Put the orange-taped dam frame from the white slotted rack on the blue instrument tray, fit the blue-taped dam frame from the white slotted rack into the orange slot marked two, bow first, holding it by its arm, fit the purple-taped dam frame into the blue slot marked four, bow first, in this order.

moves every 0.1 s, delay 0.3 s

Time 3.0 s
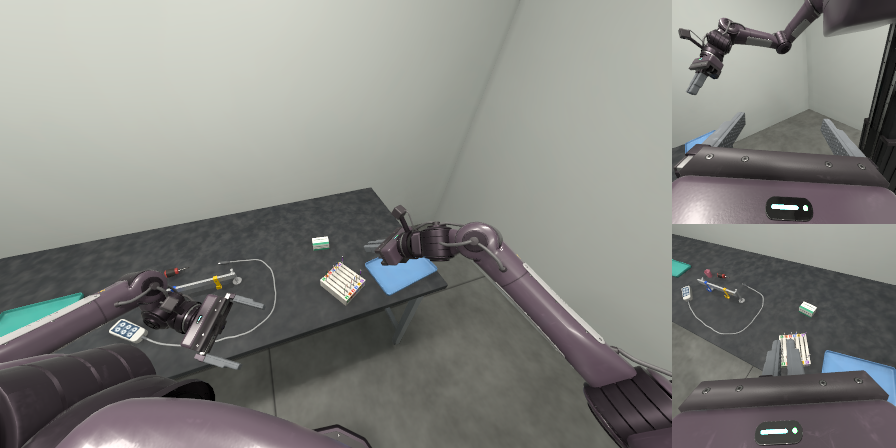C543 R518622361443564551566500575008e595590261 L450626300597507477476523406110e373574254

hold
R500500498 L501500499
R500504498e497507501 L501504498e500503502
R501509498e497512502 L501509498e500509502
R501513498e498515502 L500513498e500515501
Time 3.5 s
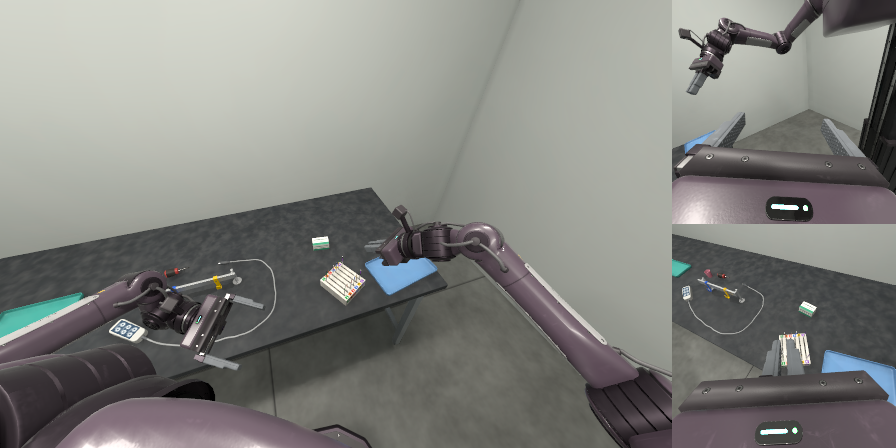C543 R519621361443564551566500575008e595590261 L450625300597507477476523406110e373574254

R501516499e499517502 L500517499e500518502
R501522499e498520501 L501522499e500520504
R501524499e498521501 L501524498e500520505
R500523499e498521501 L500523498e500520504
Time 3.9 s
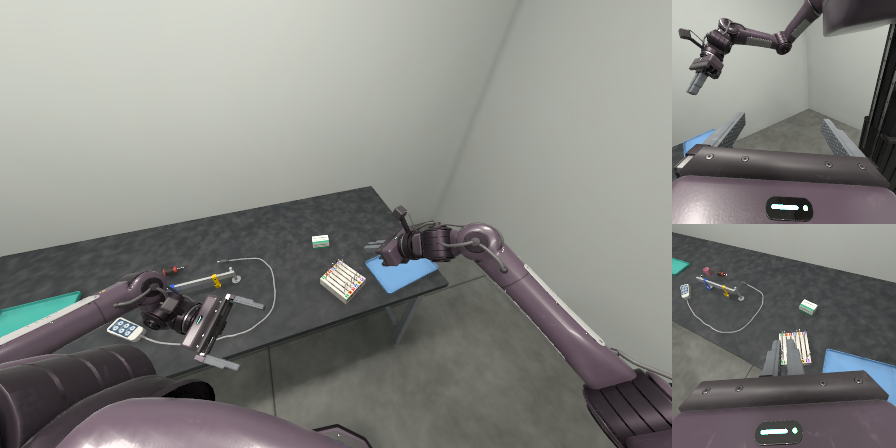C543 R519622361443564551566500575008e595591261 L450626300597507477476523406110e373573254

R500520498e499520502 L500520498e500520502
R500518498e499520502 L501519498e500521501
R501518498e499520502 L501519498e500522501
R501520498e499520502 L501520499e500521502
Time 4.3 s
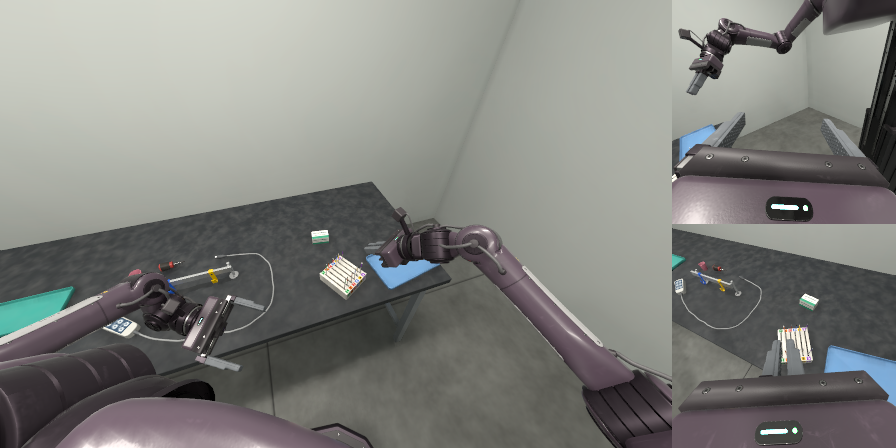C543 R519623361443564551566500575008e594592260 L450627300597507477476523406110e373574255

R501521499e499521502 L501520499e500521502
R501521499e498521502 L500521499e500522502
R500520498e498521501 L500521499e500522502
R500519498e499520502 L501519499e500521501
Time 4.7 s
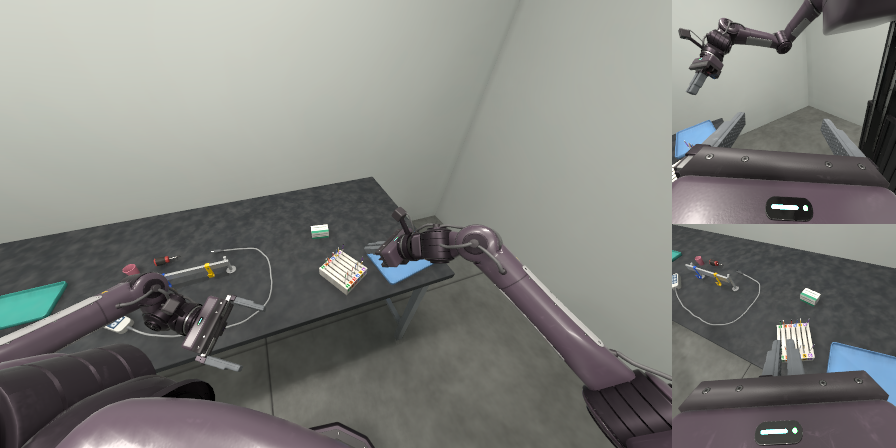C543 R519623361443564551566500575008e595591261 L450627300597507477476523406110e373573255

R501521498e499521502 L501520498e500521502
R501521499e499521501 L500521498e500521502
R501520499e498521502 L500520499e500522502
R500518499e498520502 L501519499e500521501
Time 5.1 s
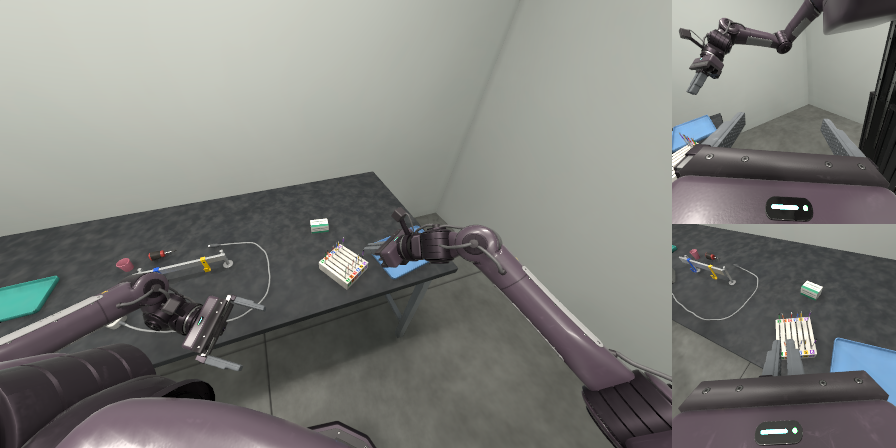C543 R519623361443564551566500575008e595592261 L450627300597507477476523406110e373575255

R500519498e499520502 L501520498e500521501
R501521498e499521501 L501521498e500522502
R501520499e499520501 L500519499e500521501
R501519499e499519502 L500518499e500520501
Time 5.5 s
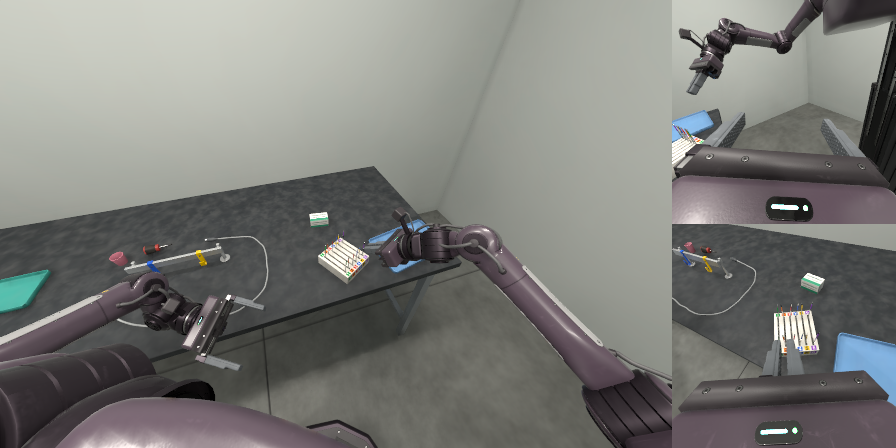C543 R519623361443564551566500575008e594591261 L450627300597507477476523406110e373573255

R500518499e499520502 L501519498e500520501
R500516498e499519502 L501516498e500521499
R500511498e499515503 L500511499e500518498
R501506499e499509502 L500506499e500510500
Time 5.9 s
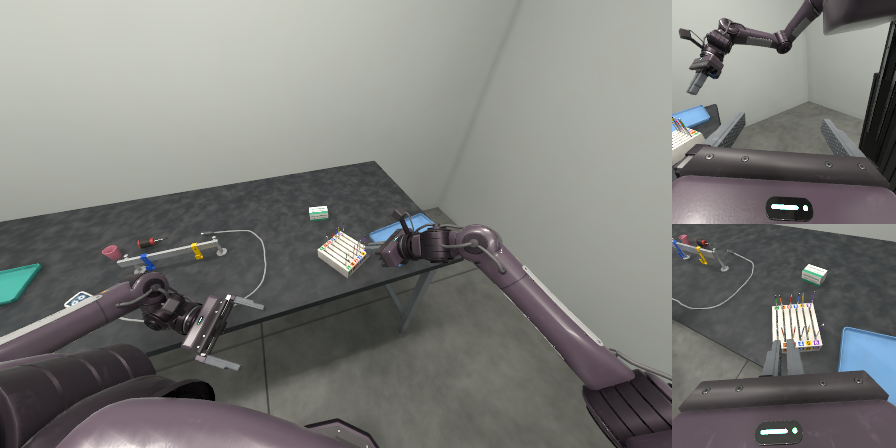C543 R519623361443564551566500575008e595591261 L450627300597507477476523406110e373573255

hold
hold
hold
hold
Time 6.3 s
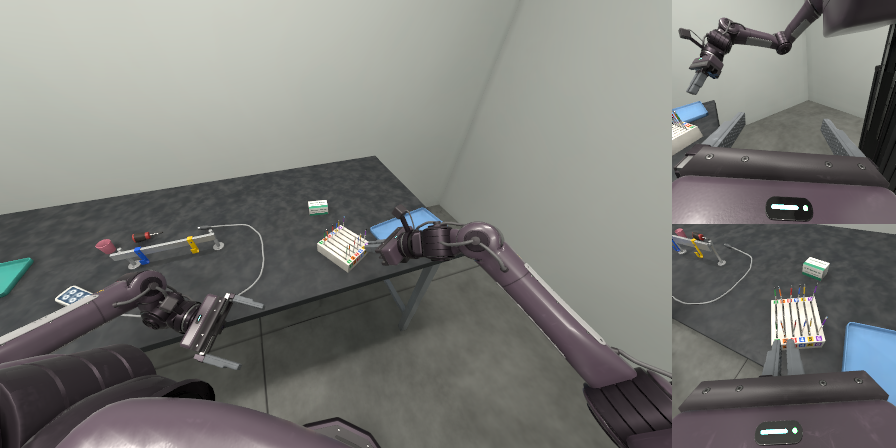C543 R519621361443564551566500575008e595590261 L450625300597507477476523406110e373573254

hold
R498507500
R495515503
R491523506
R489528508
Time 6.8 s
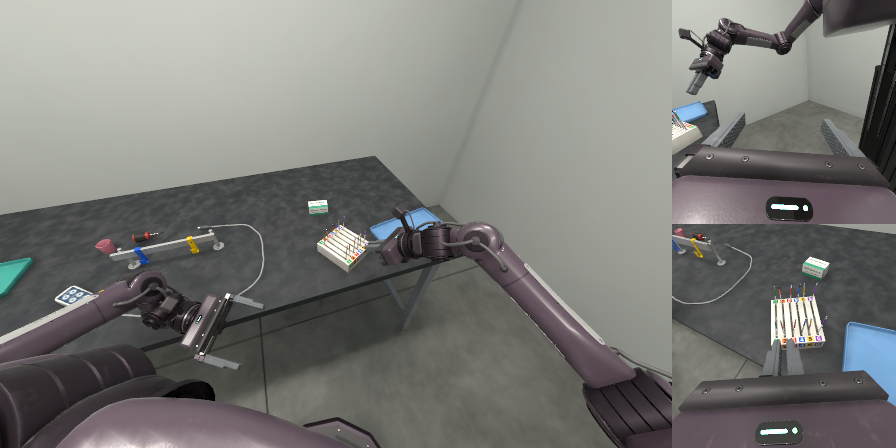C543 R519621361443564551566500575008e595590261 L450625300597507477476523406110e373573254

R489526507
R491521506
R493515506
R493511505
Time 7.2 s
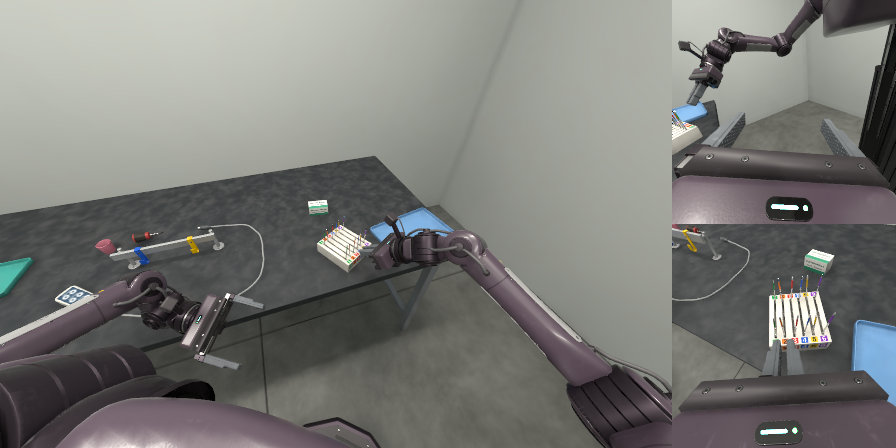C543 R515631364443564551566500575008e590593263 L450625300597507477476523406110e373573254

R495507504
R496505502
hold
hold
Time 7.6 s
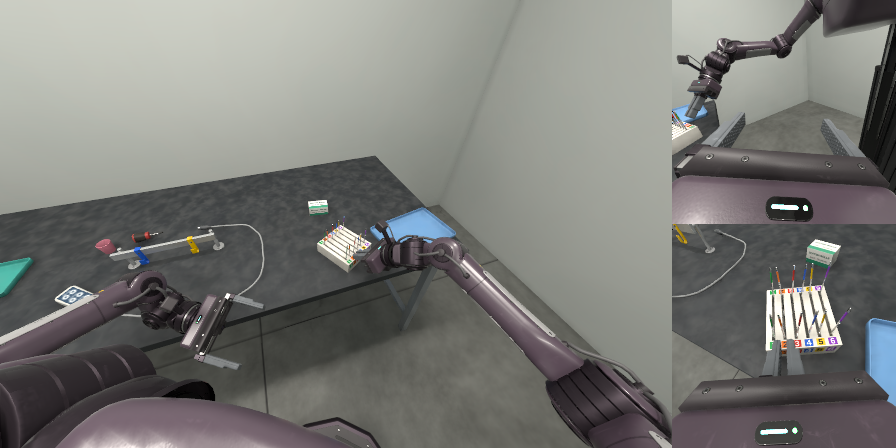C543 R511639367443564551566500575008e586595265 L450625300597507477476523406110e373573254

R501499499
hold
hold
hold
R500499499
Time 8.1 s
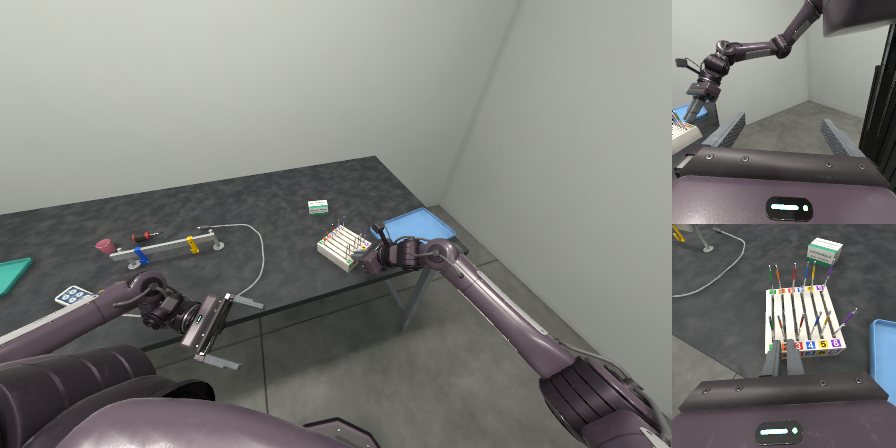C543 R510640368443564551566500575008e585595266 L450625300597507477476523406110e373573254

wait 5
R497499502
R494499505499500500500
R492499507
R492499506
R494499504
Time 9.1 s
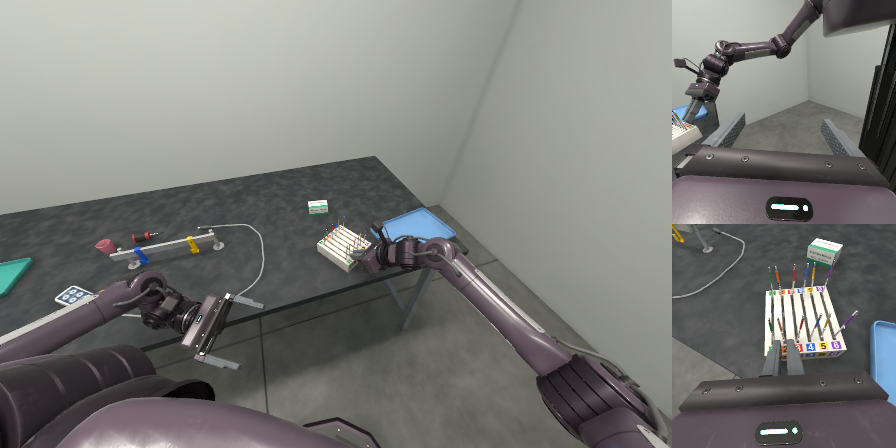C543 R509640369443564551566500575008e584595266 L450625300597507477476523406110e372573254

R497499503
R499498502
hold
hold
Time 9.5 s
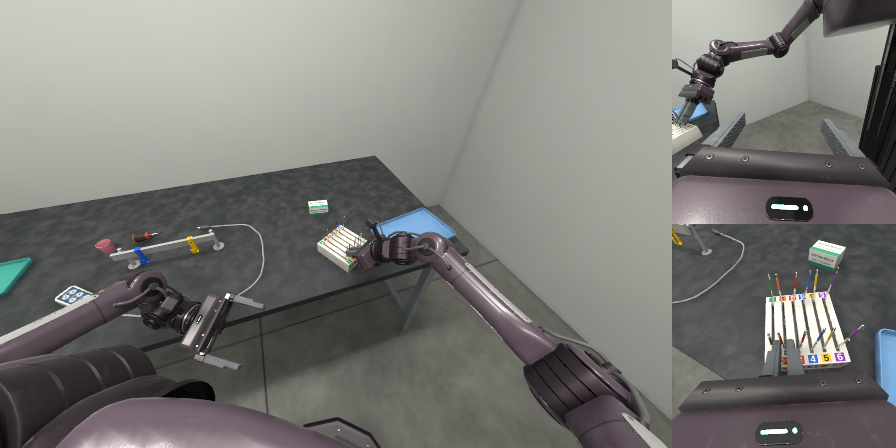C543 R506640372443565550566500575008e580593269 L450625300597507477476523406110e373573254

R501499499500500500493
hold
hold
hold
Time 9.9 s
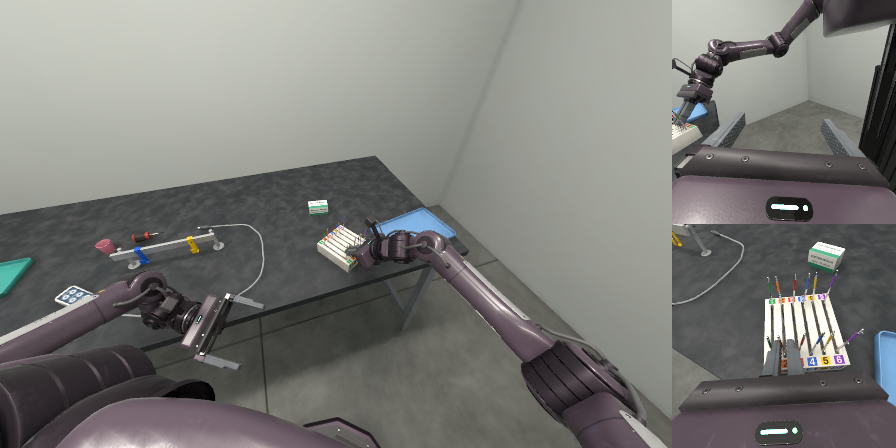C543 R505640373443565550566500575008e580593270 L450625300597507477476523406110e373573254

hold
hold
hold
hold
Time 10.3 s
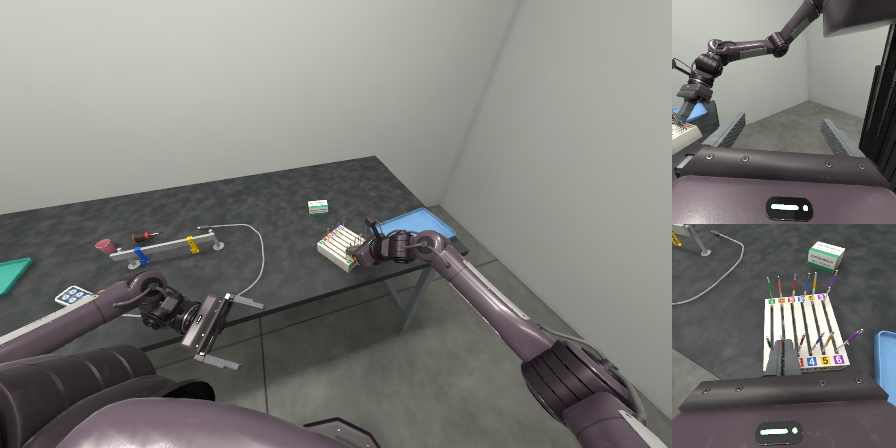C543 R505640373443565550566500575002e580593270 L450625300597507477476523406110e373573254

R501493498
R501485498
R500477499
R500471499
R500465499
R500463498e500491506
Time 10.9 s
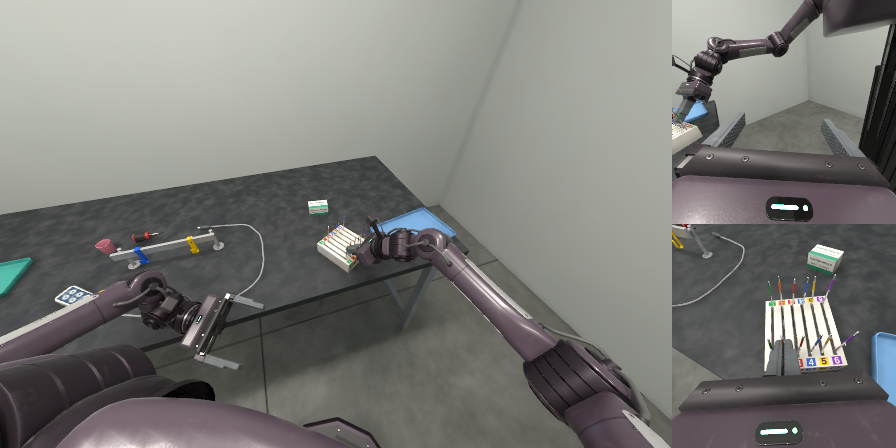C543 R506637372443565550566500575002e580592270 L450625300597507477476523406110e373573254

R500466498e500492505
R500473499
R501480500
R500485499
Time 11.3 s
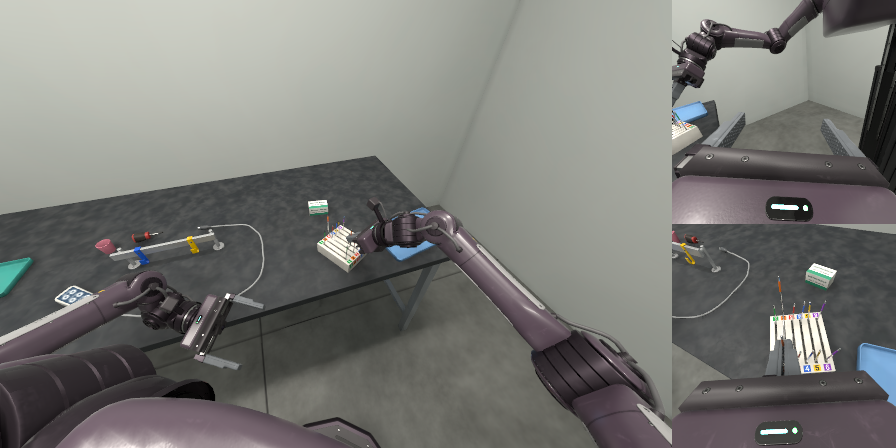C543 R506623372443565551566500575002e582588272 L450625300597507477476523406110e373573254

R500489498
R500492498
hold
hold
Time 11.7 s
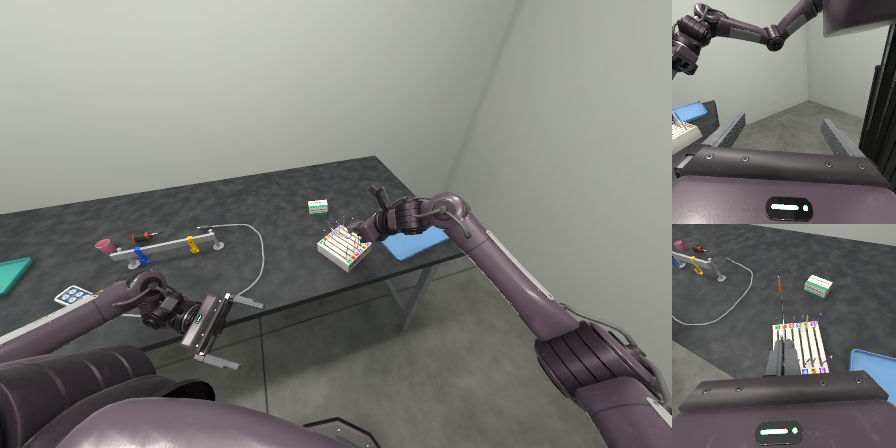C543 R505613373443565550566500575002e582584274 L450625300597507477476523406110e373573254

hold
hold
R507498501502501497500
R514498504503501494500
R521497508504501489500
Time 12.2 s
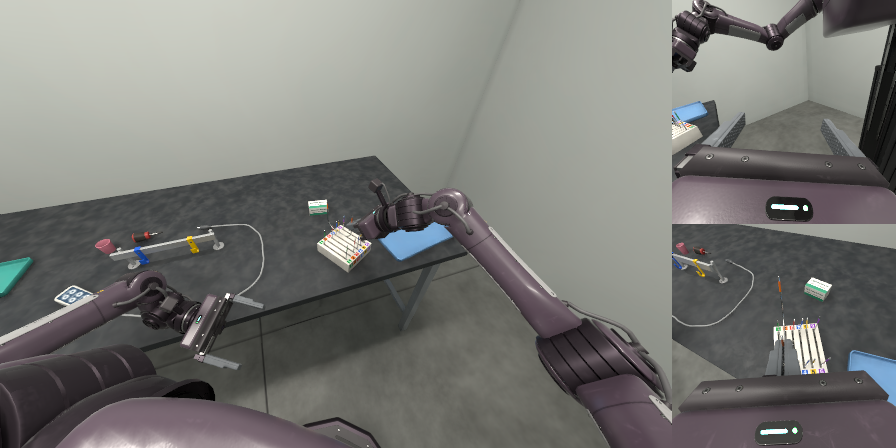C543 R505612373443565550566500575002e582583275 L450625300597507477476523406110e373573254

R527497511505502485500
R531495513506502484500
R533495513507502483500
R533496513507502482500
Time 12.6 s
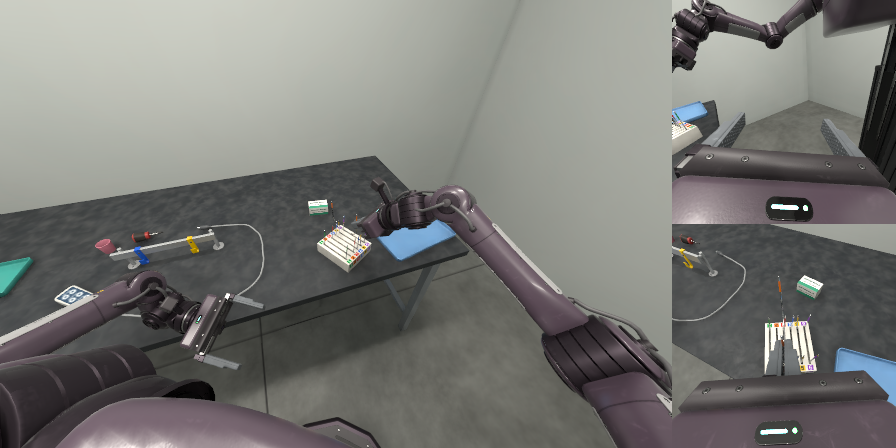C543 R511611375450568554567491574002e584581275 L450625300597507477476523406110e373573254

R532498513506503482500
R533500513506503483500
R533503513507502483500
R533506513507502482500
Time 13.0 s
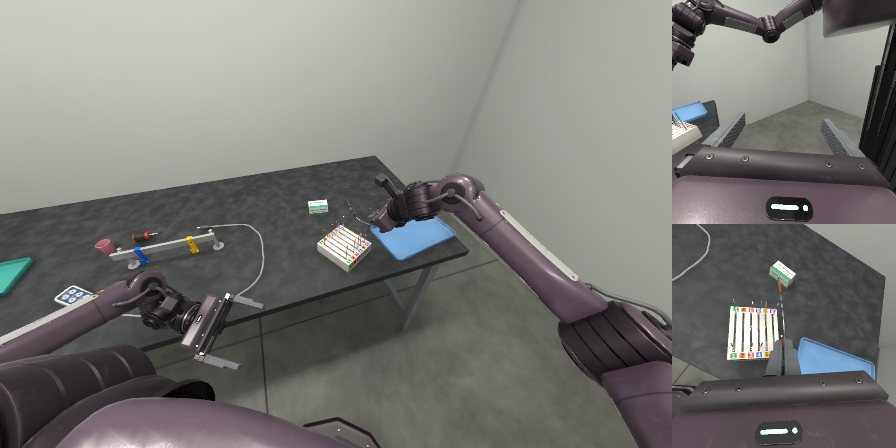C543 R524610381470573562563467570002e586574277 L450625300597507477476523406110e373573254

R533509513506502482500
R532513513506502483500
R532516513507502483500
R533520512507503482500
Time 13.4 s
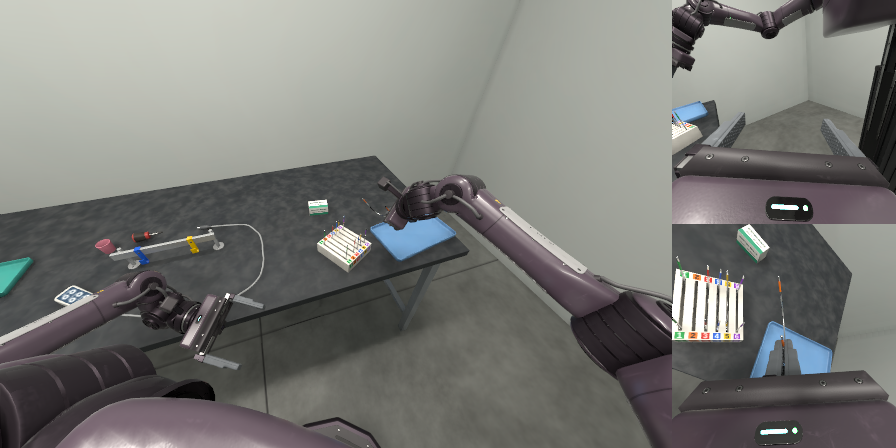C543 R539611388492571570554444563002e588569277 L450625300597507477476523406110e373573254

R532522512507503482500
R529522511506502484500
R525521509506501486500e491497506
R518517507505501490500e488495508
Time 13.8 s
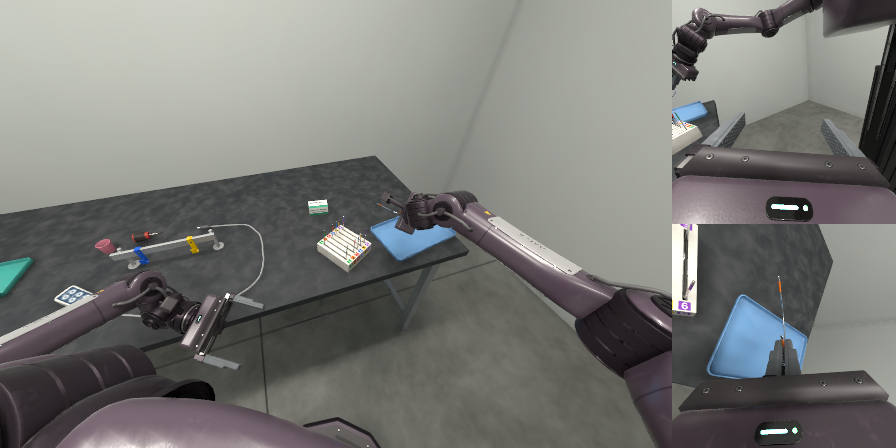C543 R553619394513564576538426556002e588568277 L450625300597507477476523406110e373573254

R513511504503501493500e489496507
R508508501502500495500e492498505
R506505500501500497500
hold
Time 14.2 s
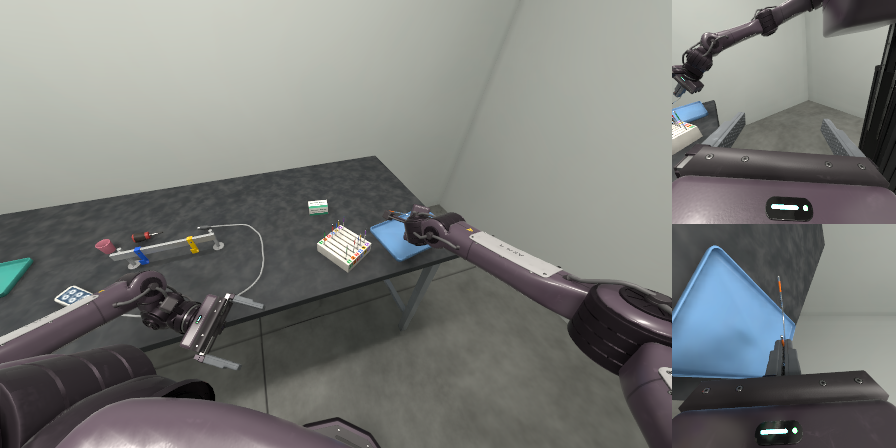C543 R564628399528553580522415548002e585567279 L450625300597507477476523406110e372573254

R500500499
hold
hold
R501505498
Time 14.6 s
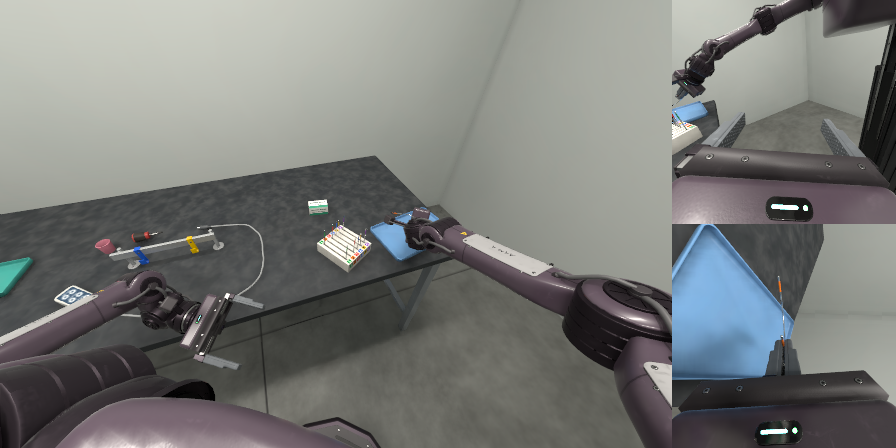C543 R567631400531550581518414547002e584566280 L450625300597507477476523406110e373573253

R501510498
R500514498
R500514499501500500500
R500513499
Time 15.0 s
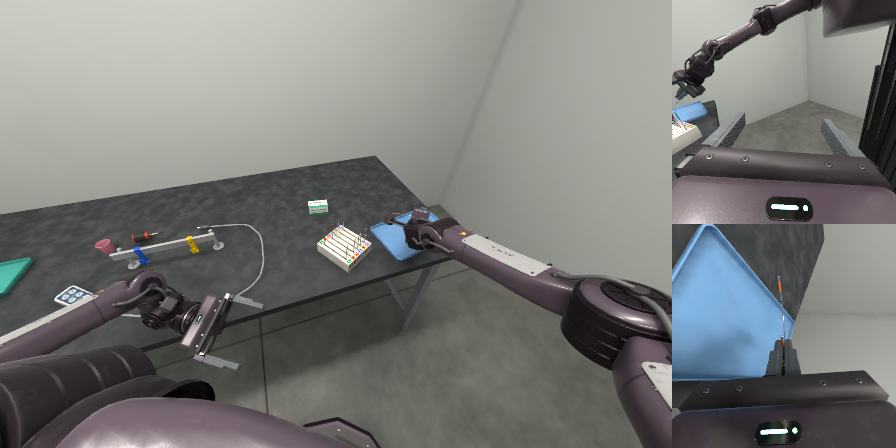C543 R567632400530550581518414547002e583567281 L450625300597507477476523406110e373573254

R500510498
R501507498
R501505498
hold
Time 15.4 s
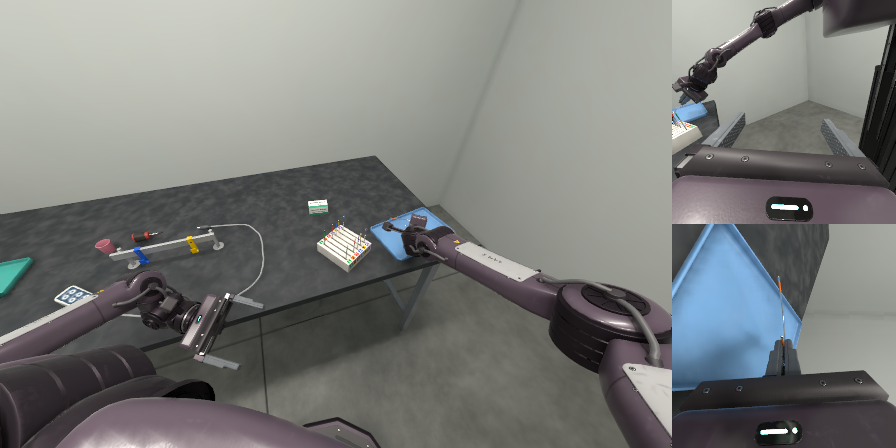C543 R566638400531550581518413547002e581570281 L450625300597507477476523406110e373573253

R500500499500500500540
R500499499500500500540
R500499498500500500540
R501498498500500500540
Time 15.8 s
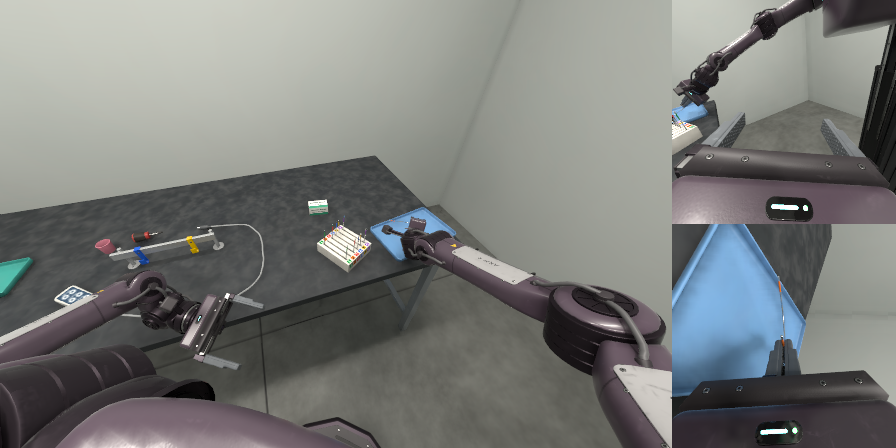C543 R567641400531550581518413547002e580571281 L450625300597507477476523406110e373573253

R501498499500500500540
R501499499500500500540
R500499498500500500540
R500499498500500500539
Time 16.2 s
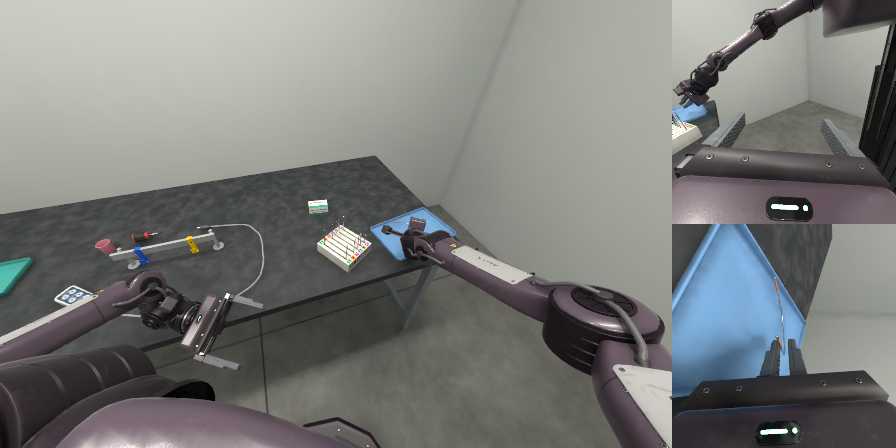C543 R566641400531550581518414547019e580571281 L450625300597507477476523406110e373573253

hold
hold
hold
hold
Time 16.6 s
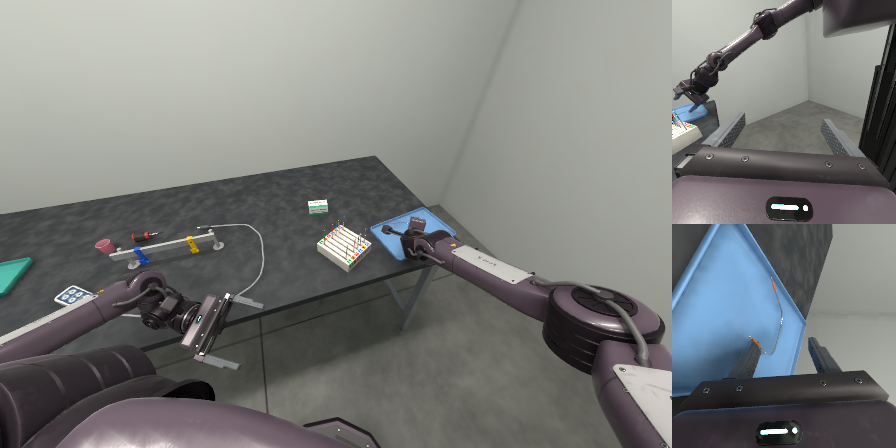C543 R567641400531550581518414547076e579571281 L450625300597507477476523406110e373573253

hold
R502500498497500501500
R503500496494500503500
R504500495491500504500
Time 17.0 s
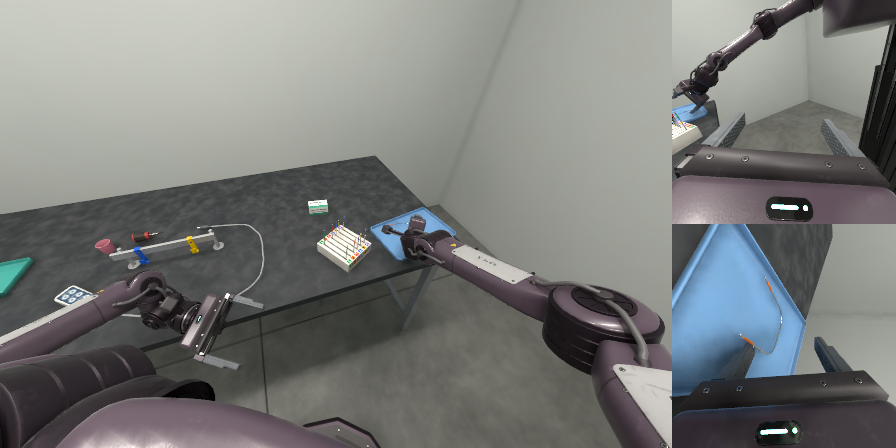C543 R567641400531550581518414547086e579571281 L450625300597507477476523406110e373573253

R506500494489500505500
R505495493490500504500
R503488493493500503460
R501478492497500505460
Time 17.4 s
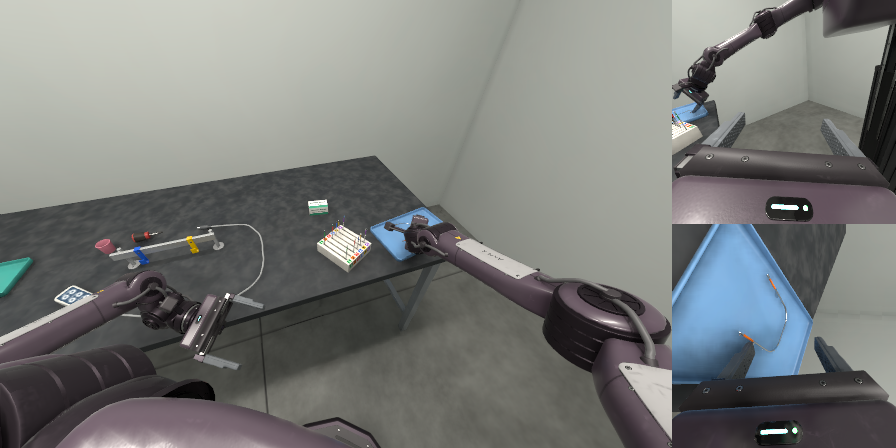C543 R568642399528560575521420556086e580570281 L450625300597507477476523406110e373573253

R498471491500499508460
R492471490501497512500
R486476488501497516460
R483480488501497517460
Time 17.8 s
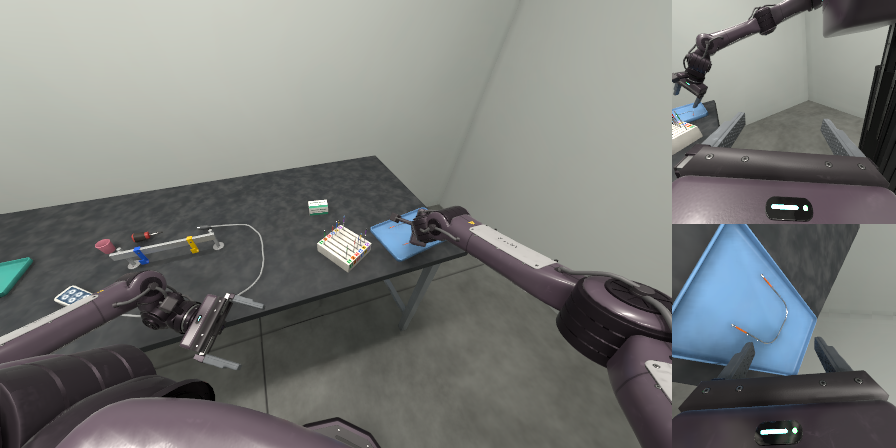C543 R569635396523568570527427562084e583566281 L450625300597507477476523406110e373573253

R480484489501496518461e516506487
R478487489501496518500
R479488488502496518500
R479489488502496519500
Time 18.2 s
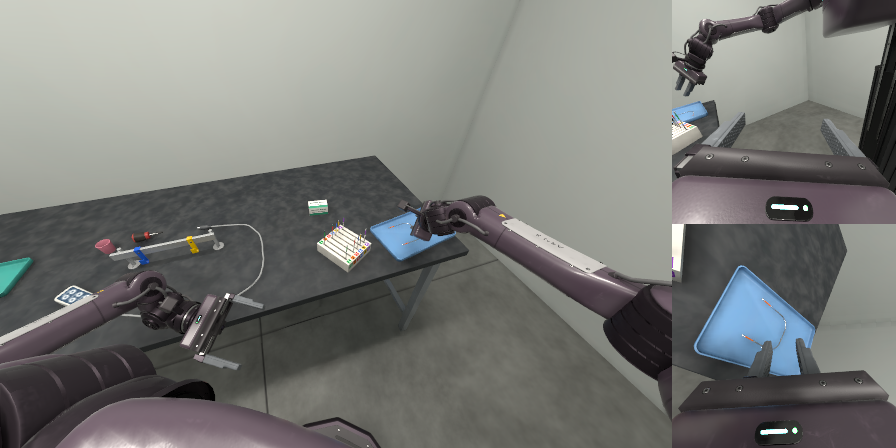C543 R562625392504570572540433563026e593563276 L450625300597507477476523406110e372573254

R479491488501496519500
R478493488502496518500
R478495487502496518500
R479498488501496518500
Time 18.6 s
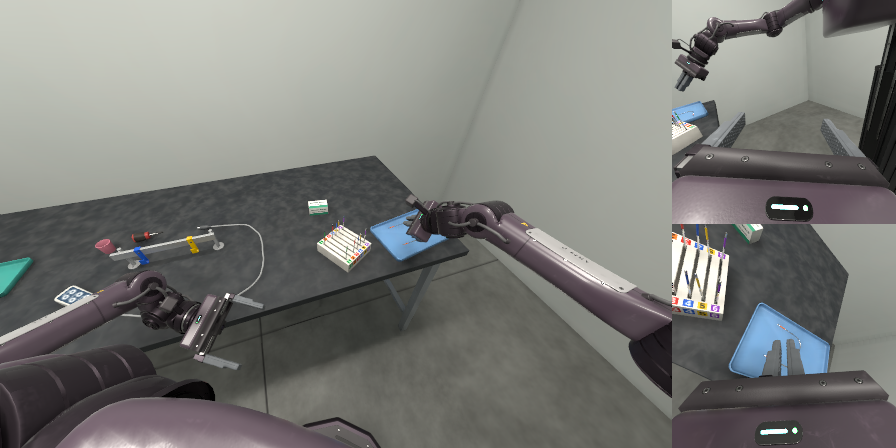C543 R552620387480566572554446564008e599567270 L450625300597507477476523406110e372573254

R479499488501496518500
R478502488502496519500
R480505487502496518500
R480507487502496518500
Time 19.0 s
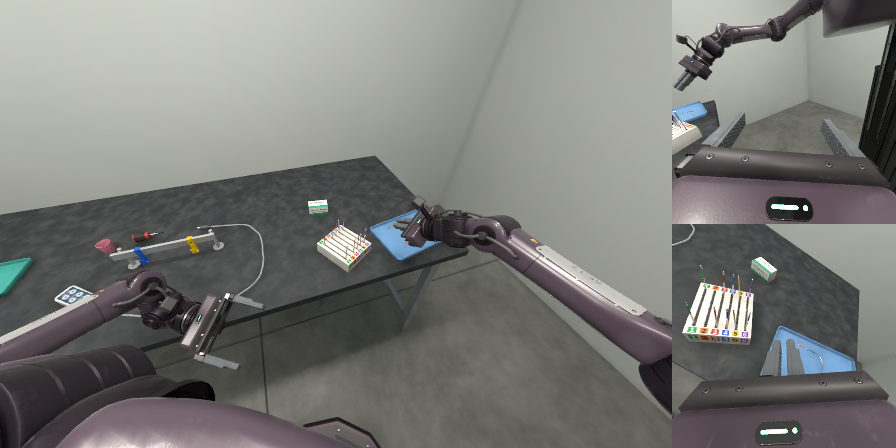C543 R544619383461558572562459567008e602573264 L450625300597507477476523406110e372573254

R479509487502496519500
R479510487502496519500
R479511488501496518500
R481512491501497515500
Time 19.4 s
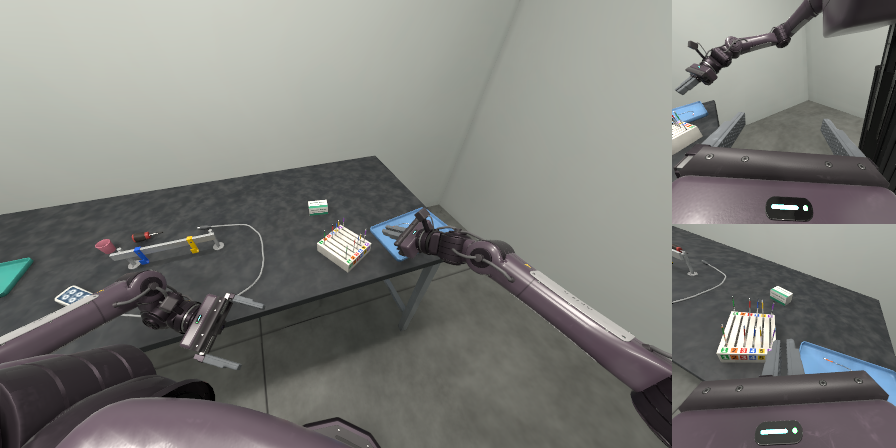C543 R533621377441540570568478570008e603581259 L450625300597507477476523406110e372573254

R484513493502498513500
R486515497501498510500
R489516501500499506500
R490517505501499504500
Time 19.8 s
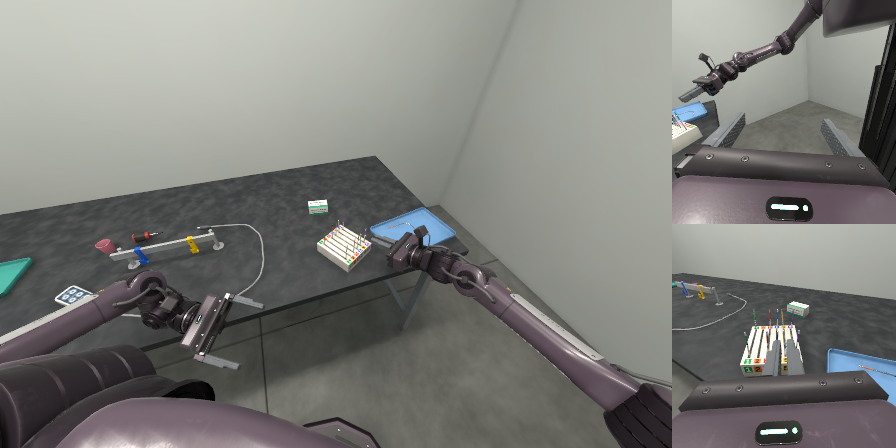C543 R524627373429523567568493573008e599591256 L450625300597507477476523406110e372573254

R491517506
R492516505500500501500
R494513504500500502500
R496509503
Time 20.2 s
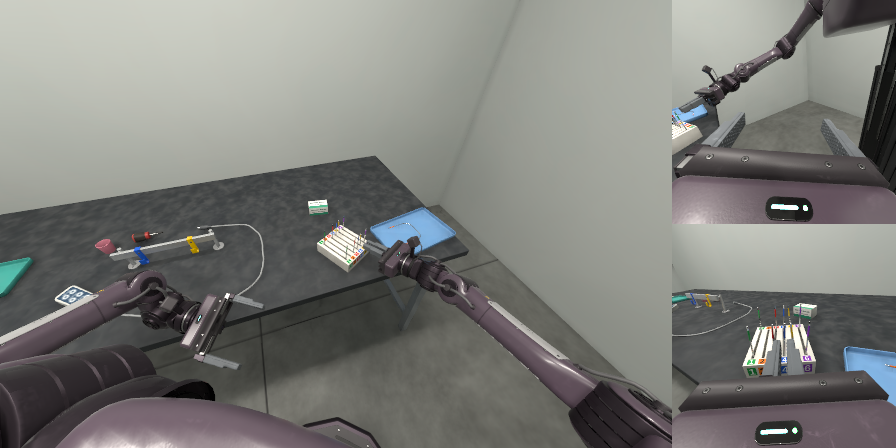C543 R519635375426515566566499575008e592597258 L450625300597507477476523406110e373573254

R498505502
R499502500
hold
hold
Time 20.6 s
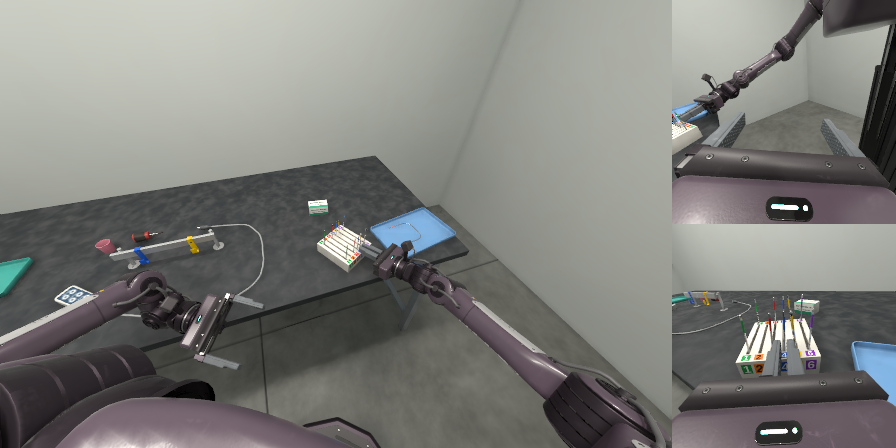C543 R516640377426514566566500575008e586599261 L450625300597507477476523406110e373573254

hold
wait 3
R498498502
R494498504
R492499505
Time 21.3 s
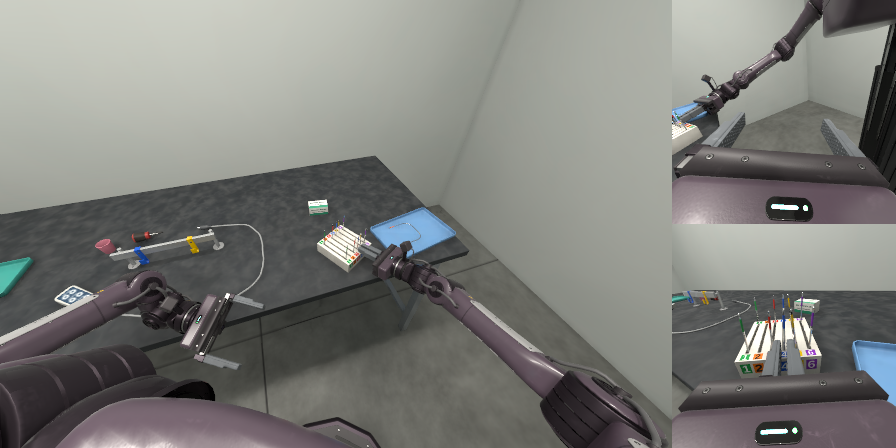C543 R516640377426514566566500575008e585599262 L450625300597507477476523406110e373573254

R493500505
R494499504
R497499503
hold
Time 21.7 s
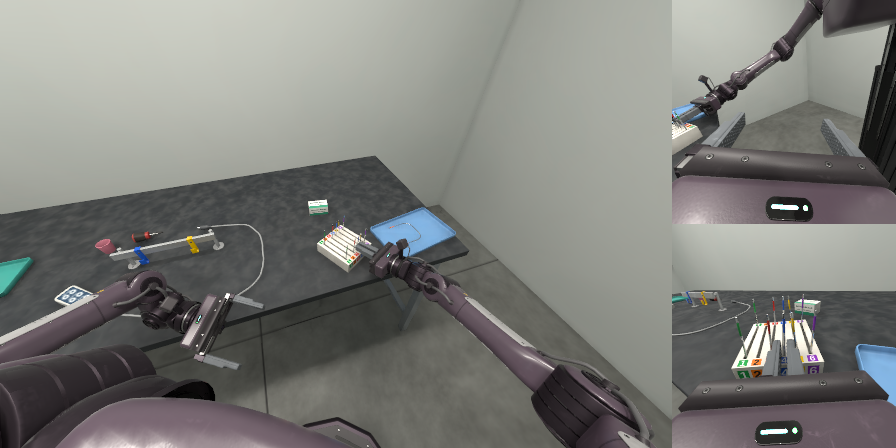C543 R513640379426514566566500575008e583599263 L450625300597507477476523406110e373573254

R500498498
R500499498500500500493
hold
hold
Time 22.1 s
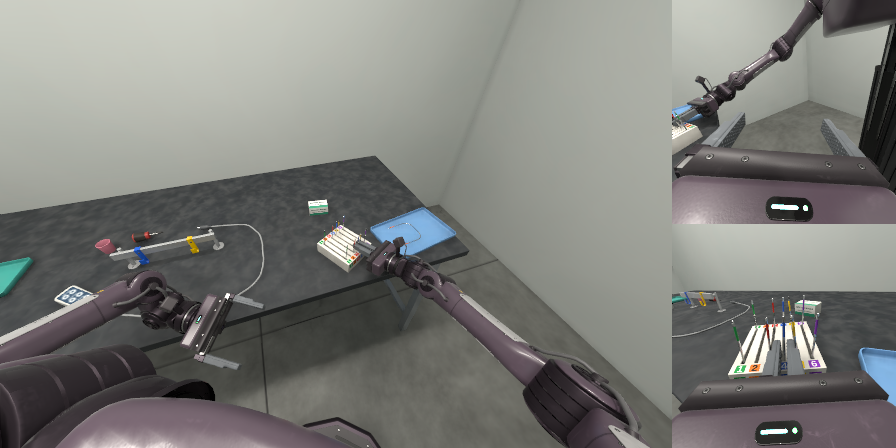C543 R512640381426514566566500575008e580598265 L450625300597507477476523406110e373573254

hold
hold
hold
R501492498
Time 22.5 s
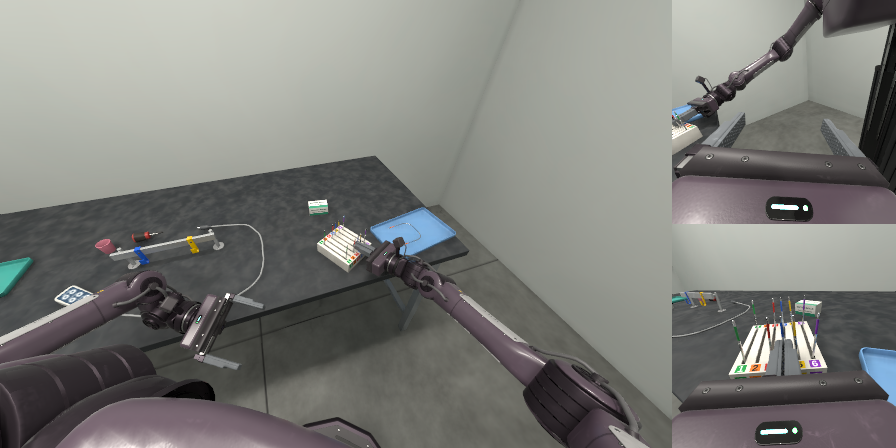C543 R512640381426514566566500575002e580598265 L450625300597507477476523406110e373573254

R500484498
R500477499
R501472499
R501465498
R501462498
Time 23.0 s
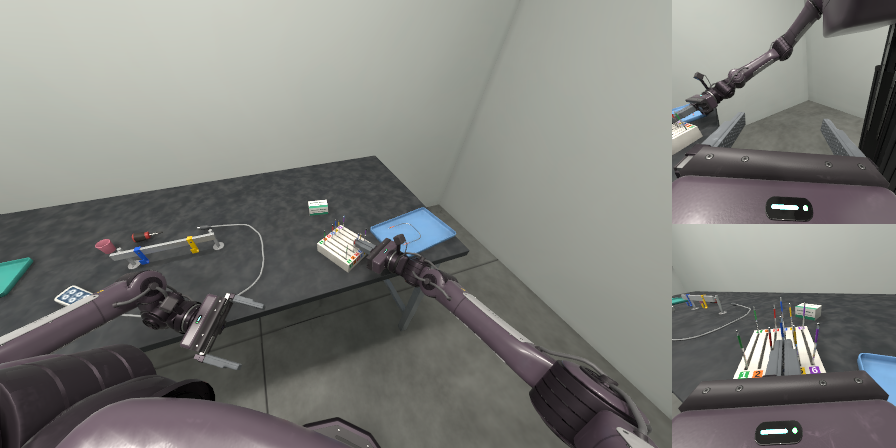C543 R511637380426514566566500575002e582598265 L450625300597507477476523406110e373573254

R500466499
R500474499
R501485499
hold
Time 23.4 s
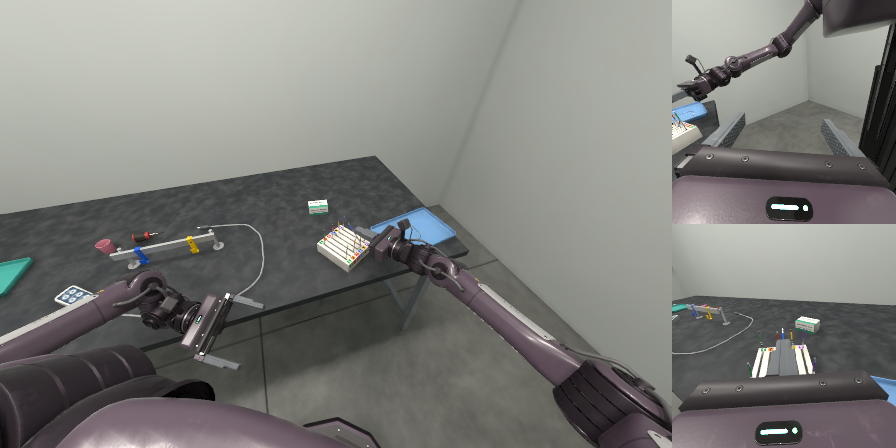C543 R512621381426514566566500575000e588594264 L450625300597507477476523406110e373573254

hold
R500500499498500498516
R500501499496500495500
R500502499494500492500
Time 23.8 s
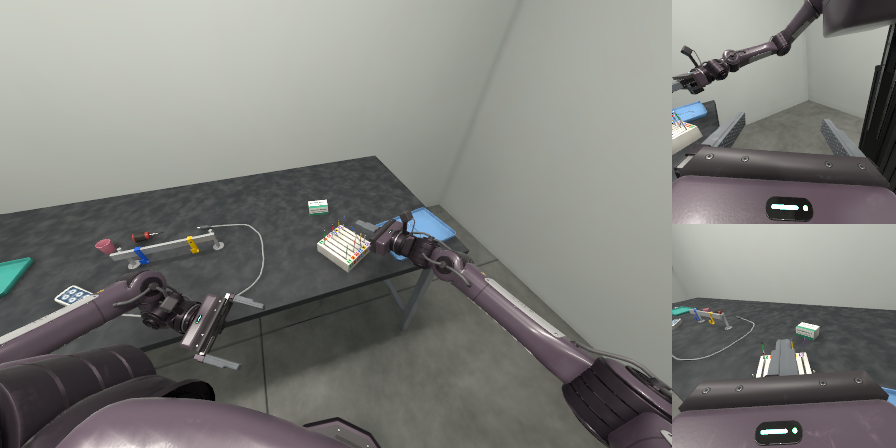C543 R512616381426514566566500575000e590592264 L450625300597507477476523406110e373573254

R500505499491500490500
R499505499489500488500
R500505499489500487500
R500505499489500487500
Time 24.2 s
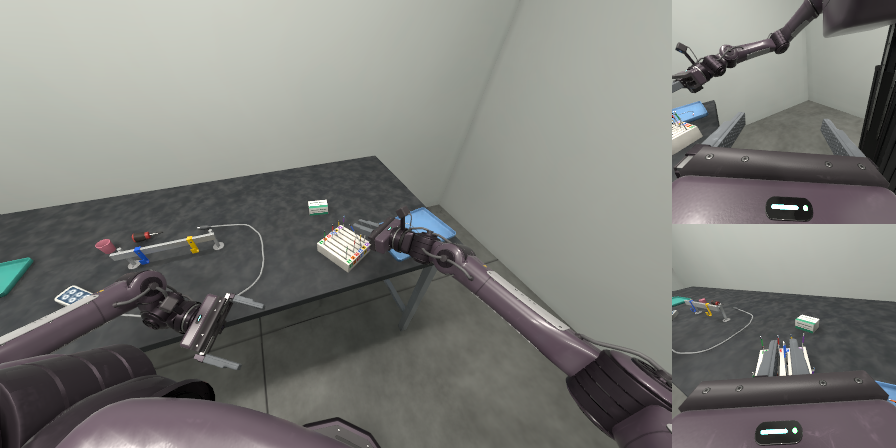C543 R511618381428526564566500575016e591589266 L450625300597507477476523406110e373573254

R500505499489500487500
R500504498489500487500
R501505498489500488500
R502503498490500489500
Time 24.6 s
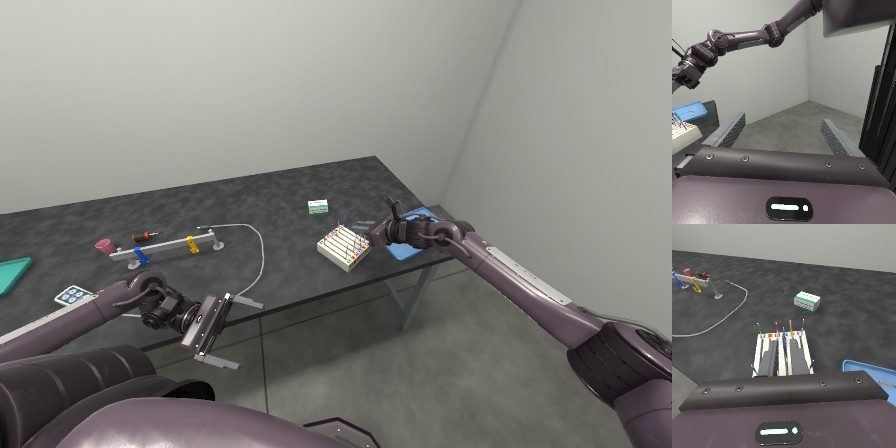C543 R511620381434547559566500575016e590580272 L450625300597507477476523406110e373573254

R501502498492500491500
R501501498494500493500
R501502498495500495500
R501500498497500496500
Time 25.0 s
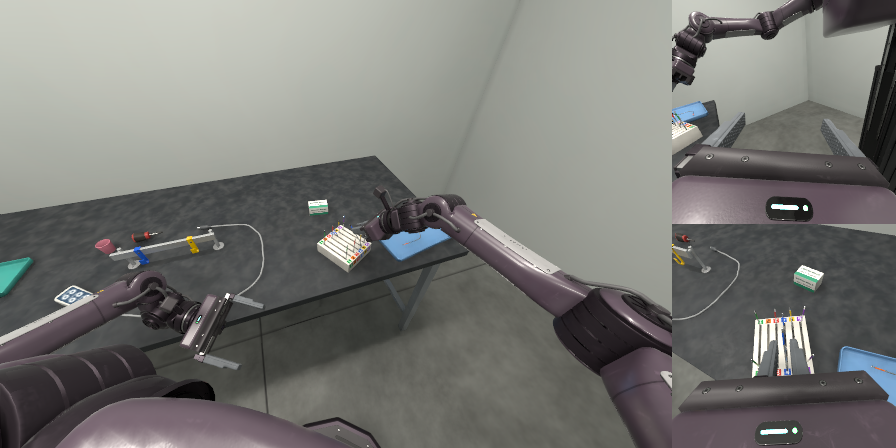C543 R511622381445568549566500575016e584571279 L450625300597507477476523406110e373573254

R500499498498500497500
hold
hold
hold
